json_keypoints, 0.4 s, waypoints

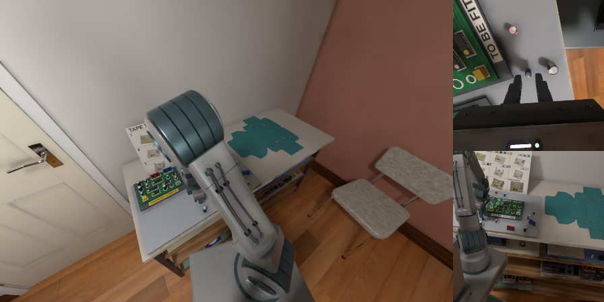R 391 151 61, 0 -1 -100, -100 -5 0, 24. Base. Camera 2 128 727, 70 -20 -69, -27 -96 0
{"arm": {"points": [390.9, 151.2, 181.4, 413.1, 151.8, 61.5, 369.5, 149.4, 61.3]}, "base": [0.0, 0.0, 0.000]}

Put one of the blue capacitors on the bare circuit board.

{"arm": {"points": [391.7, 150.0, 154.5, 414.2, 151.4, 34.7, 370.6, 149.1, 34.4]}}
